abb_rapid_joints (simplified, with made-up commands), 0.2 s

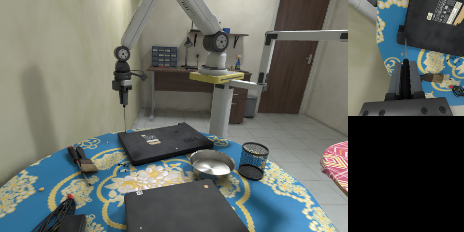R joints 22 40 110 0 29 -24, 500 -159 170, 1 0 -100, -3 100 0, 11. Camera 924 524 401, -69 -64 -34, -69 72 4
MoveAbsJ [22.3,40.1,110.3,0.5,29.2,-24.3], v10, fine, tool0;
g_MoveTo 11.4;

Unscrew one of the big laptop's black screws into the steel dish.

MoveAbsJ [22.0,40.5,110.4,-0.3,29.1,-49.0], v20, fine, tool0;
g_MoveTo 0.0;
